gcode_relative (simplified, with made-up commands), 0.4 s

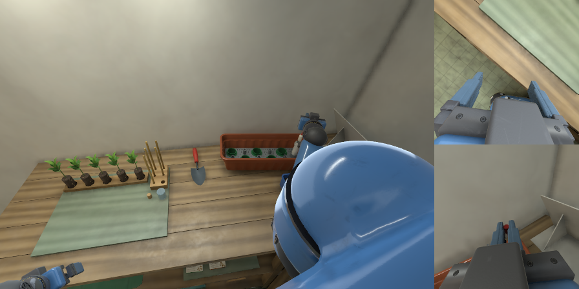R 389 -821 300, 52 -82 -24, -84 -54 0, 11. L 469 221 148, 43 0 -91, 0 -100 0, 94. Base. Camera 95 -52 792, 57 -46 -68, -62 -78 0

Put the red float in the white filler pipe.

T1 G91 G1 X0.4 Y-0.1 Z-11.0 A1.4 B0.5 C0.5 S0.0
